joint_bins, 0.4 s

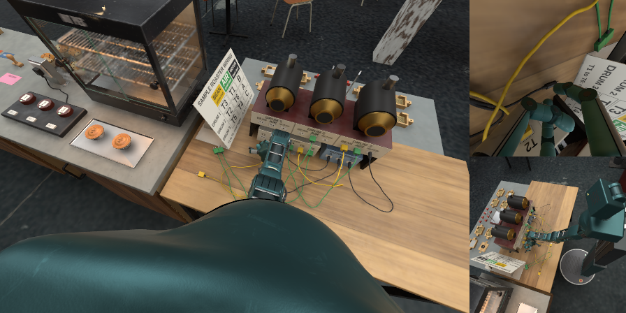R joints 0 32 47 2 -78 -55, 600 84 34, 38 55 -74, 42 61 67, 30, tips 0 29 107, 17 10 152, -18 10 152. Torso joints 833. Base. Head 19 60. Camera 93 22 851, 47 16 -87, 33 -94 0

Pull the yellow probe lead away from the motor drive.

136 107 200 117 71 116 50 128 128 128 128 128 128 128 128 128 128 128 128 128 128 128
